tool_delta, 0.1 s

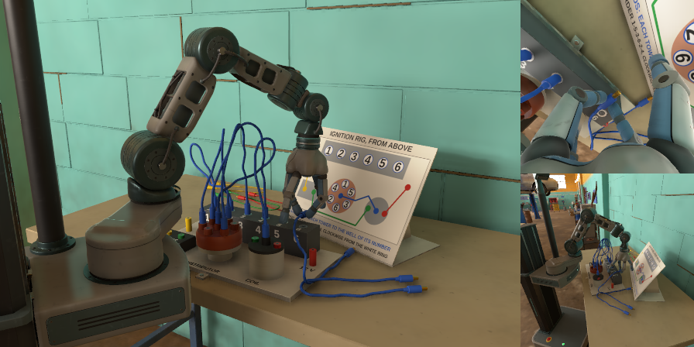R 101 436 1207, -6 99 -9, 82 0 -57, 10, tips 0 -14 157, 97 0 156, 0 15 157, -97 0 156. Base. Camera 529, -1 27 96, 100 2 0

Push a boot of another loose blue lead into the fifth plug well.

R500500500500500500490t500508496i500500500m500486493r500500500 B500500500
